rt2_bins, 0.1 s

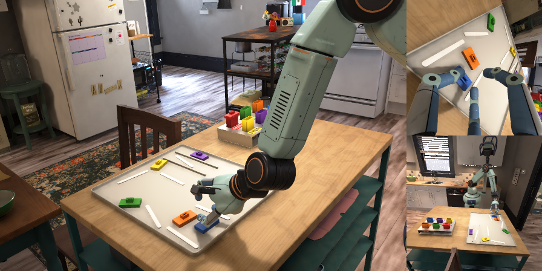R 471 317 66, 75 -3 -66, 31 -87 38, 40, tips 0 -28 147, 24 14 146, -25 14 147. Base. Camera -38 828 574, 64 -65 -40, -73 -68 -6

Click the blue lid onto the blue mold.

0 130 127 121 129 130 128 182 128 128 128 128 128 128 128 128 128 128 128 128
